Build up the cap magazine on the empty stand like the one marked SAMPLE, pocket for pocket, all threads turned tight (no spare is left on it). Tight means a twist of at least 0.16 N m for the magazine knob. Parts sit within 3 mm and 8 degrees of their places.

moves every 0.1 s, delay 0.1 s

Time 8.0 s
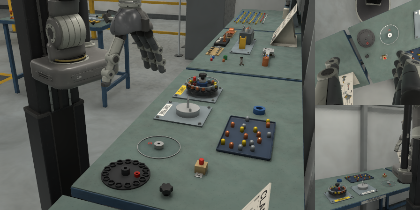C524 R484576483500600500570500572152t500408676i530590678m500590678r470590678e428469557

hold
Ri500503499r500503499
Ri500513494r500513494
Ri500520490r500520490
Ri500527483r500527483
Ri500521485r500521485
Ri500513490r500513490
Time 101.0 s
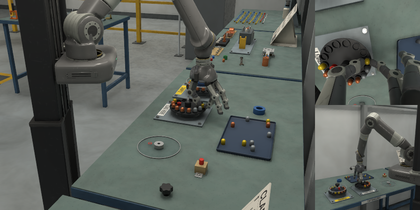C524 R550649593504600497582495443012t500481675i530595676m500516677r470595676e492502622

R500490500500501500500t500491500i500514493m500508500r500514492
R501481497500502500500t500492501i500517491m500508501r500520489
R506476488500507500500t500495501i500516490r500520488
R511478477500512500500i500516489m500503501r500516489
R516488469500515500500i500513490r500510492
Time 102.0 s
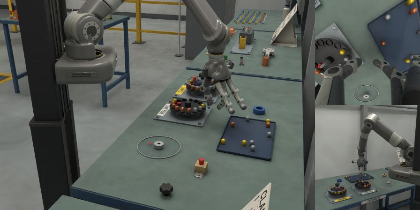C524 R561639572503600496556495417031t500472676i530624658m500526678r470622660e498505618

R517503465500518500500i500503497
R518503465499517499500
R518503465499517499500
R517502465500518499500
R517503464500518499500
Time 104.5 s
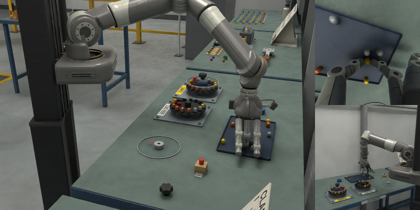C524 R581658530500600495486495401015t500480675i530620661m500518678r470622659e524539597

Rt500514494i500499501m500478490r500497502
R500499499t500517492i500494505m500475487r500494505
R500490499t500514494i500492506m500479490r500494505
R499480502500499500500t500514495i500491507m500479491r500495504
R495473510500494500500i500493505r500496503
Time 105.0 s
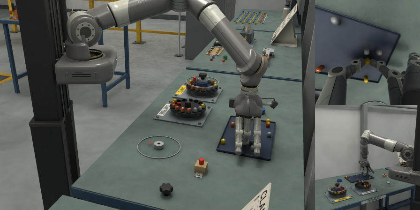C524 R581655530500600495486495401009t500482675i530614666m500515677r470613667e524537597

R492473518500488500500i500493505r500496502
R489481524500485501500t500513495i500496502m500480491r500498501
R488491528500483501500t500512495i500497502m500480492r500498501e487482518
R488496529500482501500i500498501m500482492r500494503
R488497528500482501500t500511496i500496502
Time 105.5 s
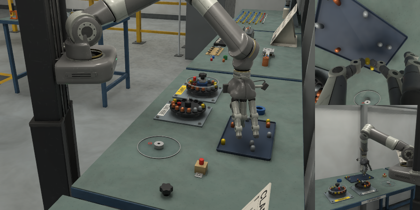C524 R576645542501600495512495401010t500482675i530607671m500515677r470608670e517524604

R487496528500483500500i500497502m500483493r500494503
R487496528500483500500i500496502r500494503
R488496529500482501500t500510496r500494503
R488497528500482501500i500499501m500484493r500495502
R488497528501483501500i500498501m500484494r500496501
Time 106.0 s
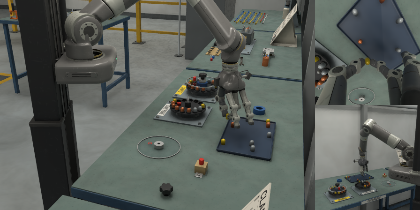C524 R569643558503600495545494411010t500482675i530601674m500515677r470598675e508514611

R487496528501483501500i500499500
R487496528500482500500i500502499e484486509
R487497529500482500500i500499500
R488496528500483501500i500499500m500485494
R488496527500483501500t500509497i500500499
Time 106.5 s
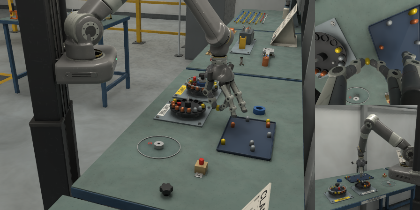C524 R562641574504600496573494432010t500482675i530601674m500515678r470594676e499505615

R488496528501483500500i500498501m500486494
R487496528500483500500i500496502
R488496529500482501500i500495502
R488497528500482501500
R488498526500484500500t500508497i500498501m500487495
